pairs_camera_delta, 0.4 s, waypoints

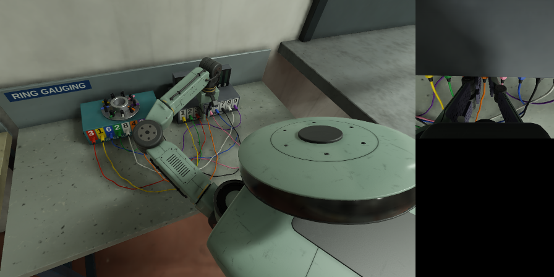R -11 -115 1063, -9 64 77, 91 -26 32, 13. Base. Camera 792, 8 -64 -76

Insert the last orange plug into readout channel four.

position x=+1 y=-1 z=-3 grip=+11 | base forward=+0 left=+0 turn_left=+0.0
